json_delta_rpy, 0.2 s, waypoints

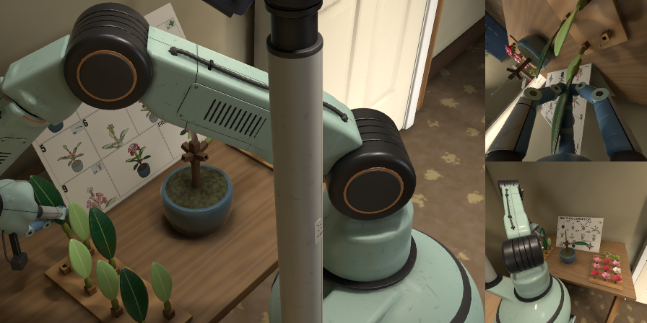R 423 236 153, 5 -74 -67, 94 26 -22, 0, tips 0 -8 146, 6 6 144, -5 5 145. Base. Camera -371 667 1016, 49 -56 -66, -75 -66 0

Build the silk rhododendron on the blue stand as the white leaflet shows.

{"arm": {"position": {"x": -12.8, "y": -29.1, "z": 28.0}, "rotation": {"roll": -5.4, "pitch": 7.1, "yaw": 15.3}, "grip": 0.17, "thumb": {"thumb_x": 0.0, "thumb_y": 24.5, "thumb_z": -16.4}, "index": {"index_x": -23.5, "index_y": -15.9, "index_z": -20.8}, "middle": {"middle_x": 22.2, "middle_y": -19.7, "middle_z": -21.0}}, "base": {"forward": -0.1, "left": -0.2, "turn_left": 0.0}}
